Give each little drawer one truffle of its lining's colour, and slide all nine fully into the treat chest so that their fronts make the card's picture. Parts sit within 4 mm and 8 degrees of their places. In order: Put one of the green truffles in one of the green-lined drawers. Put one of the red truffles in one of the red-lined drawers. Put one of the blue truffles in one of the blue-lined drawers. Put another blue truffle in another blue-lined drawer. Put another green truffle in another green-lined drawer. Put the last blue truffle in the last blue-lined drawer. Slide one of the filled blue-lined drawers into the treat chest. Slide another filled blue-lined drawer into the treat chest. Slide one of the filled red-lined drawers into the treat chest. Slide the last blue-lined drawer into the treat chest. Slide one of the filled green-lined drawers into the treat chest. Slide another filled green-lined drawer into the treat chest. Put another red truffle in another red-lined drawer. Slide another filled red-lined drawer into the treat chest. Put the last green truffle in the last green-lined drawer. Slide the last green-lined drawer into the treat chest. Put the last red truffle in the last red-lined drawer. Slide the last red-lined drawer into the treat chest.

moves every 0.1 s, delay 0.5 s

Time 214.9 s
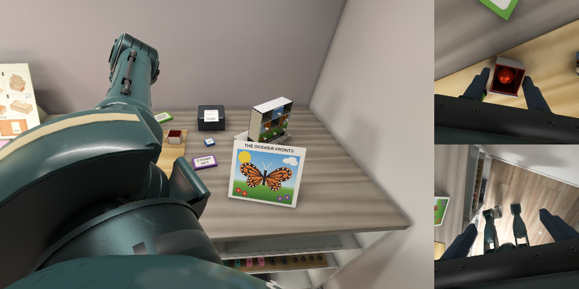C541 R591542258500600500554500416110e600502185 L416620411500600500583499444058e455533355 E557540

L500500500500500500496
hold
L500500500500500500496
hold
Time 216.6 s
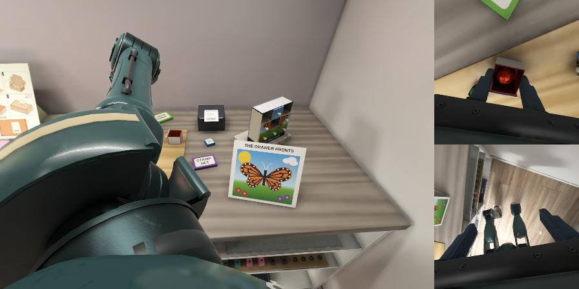C541 R591542258500600500554500416110e600502185 L416618411500600500583500444045e456532355 E557540

hold
hold
hold
hold
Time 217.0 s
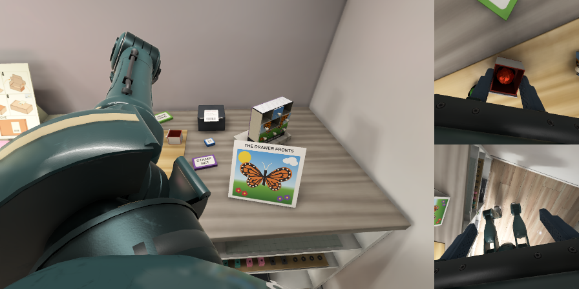C541 R591542258500600500554500416110e600502185 L416620411500600499583500444054e456533355 E557540

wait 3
L499501500500500500496
hold
L500501500500500500496
L500500500500500500496
L500500500500500500496
L500500500500500500496
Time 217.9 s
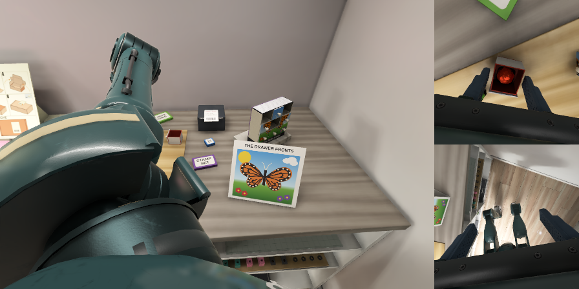C541 R591542258500600500554500416110e600502185 L416620411500600500583500444056e456533355 E557540

L500500500500500500496
L500500500500500500496
hold
L500500500500500500496
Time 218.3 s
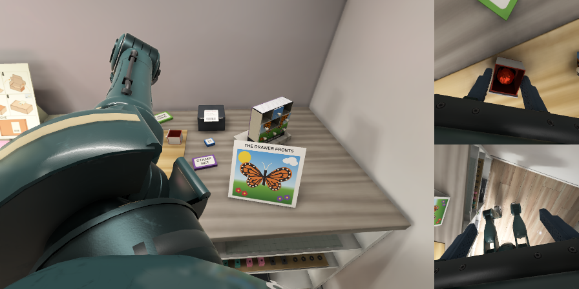C541 R591542258500600500554500416110e600502185 L416620411500600499583500444048e455533355 E557540

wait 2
L500495500
L501491500
L501496500
L500504499
L499507500
L500504500500500500513
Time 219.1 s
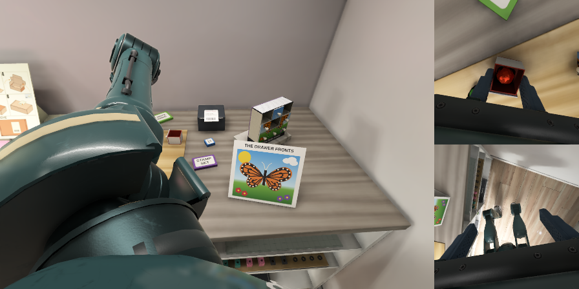C541 R591542258500600500554500416110e600502185 L416619411500600499583500444045e456532355 E557540

hold
hold
hold
hold
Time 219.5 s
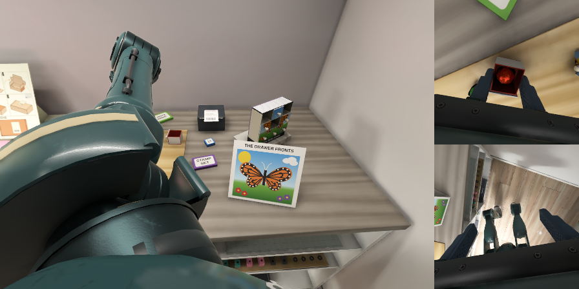C541 R591542258500600500554500416110e600502185 L416619411500600499583500444045e456532355 E557540

hold
L499500500
L499500501500499500500
hold
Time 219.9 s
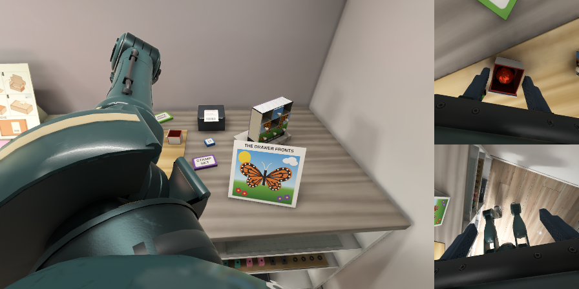C541 R591542258500600500554500416110e600502185 L416620411500600499583500444058e456533356 E557540

L500501500
hold
L500500500500500500496
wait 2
L500500500500500500496
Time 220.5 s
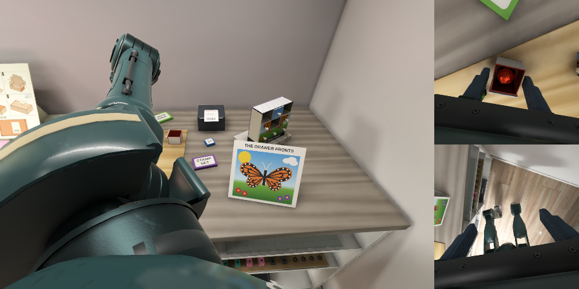C541 R591542258500600500554500416110e600502185 L416620411500600499583500445058e456533355 E557540

hold
L500500500500500500496
hold
L500500500500500500496
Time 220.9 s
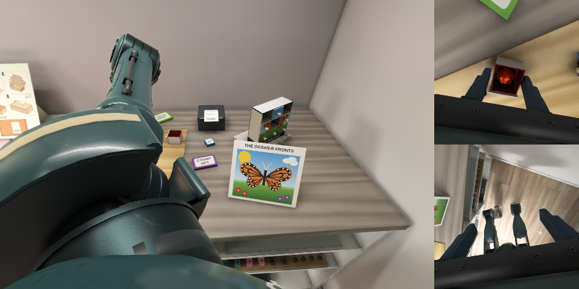C541 R591542258500600500554500416110e600502185 L416620411500600499583500445054e455533355 E557540

hold
L500500500500500500496
hold
hold
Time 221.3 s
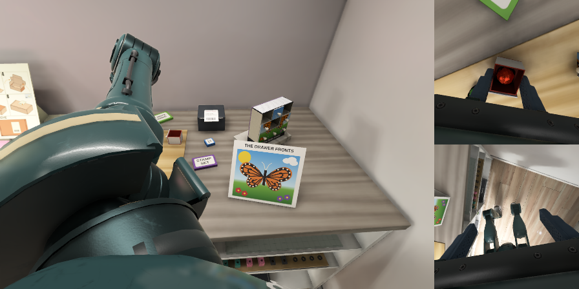C541 R591542258500600500554500416110e600502185 L416620411500600499583500445046e455533355 E557540

L500495500
L501492500500501500506
L501496500
L500504499
L500507499
L500504500500500500513
hold
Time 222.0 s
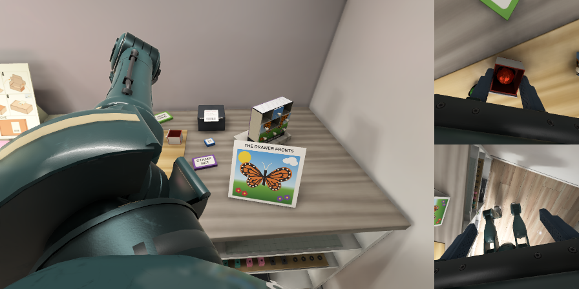C541 R591542258500600500554500416110e600502185 L416618411500600500583500444045e456532355 E557540

hold
hold
hold
hold
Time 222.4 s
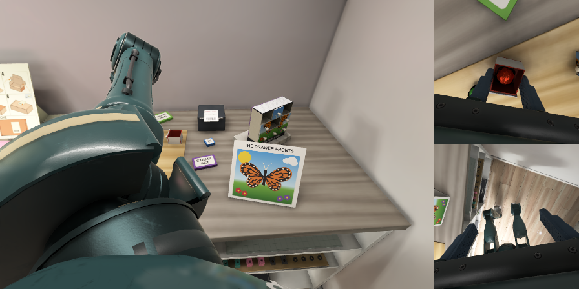C541 R591542258500600500554500416110e600502185 L416620411500600499583500444046e456533355 E557540

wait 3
L499501500500500500496
hold
L500501500500499500496
hold
L500500500500500500496
hold
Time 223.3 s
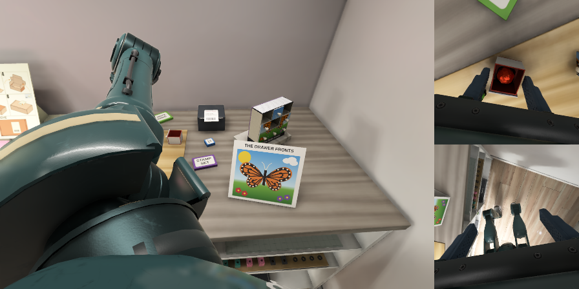C541 R591542258500600500554500416110e600502185 L416620411500600499583500444057e456533356 E557540

L500500500500500500496
hold
L500500500500500500496
hold
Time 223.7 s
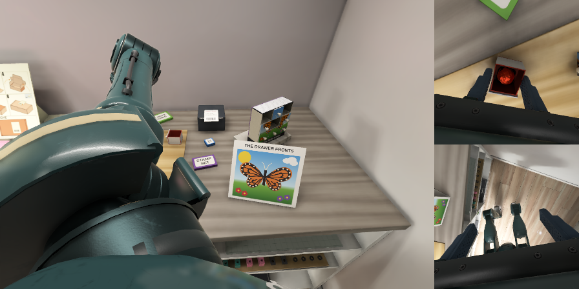C541 R591542258500600500554500416110e600502185 L416620411500600499583500445046e456533356 E557540

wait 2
L500495500500500500506
L500491500
L501496500
L500504500
L500507500
L500504500500500500513
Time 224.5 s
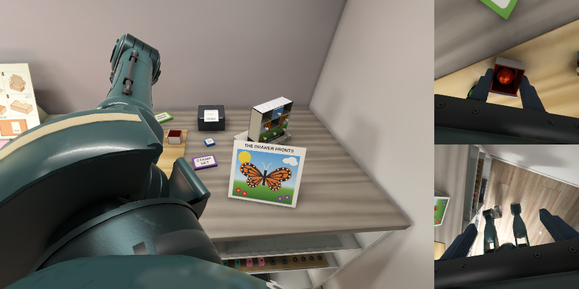C541 R591542258500600500554500416110e600502185 L416620411500600499583500444045e456533355 E557540

hold
hold
hold
hold
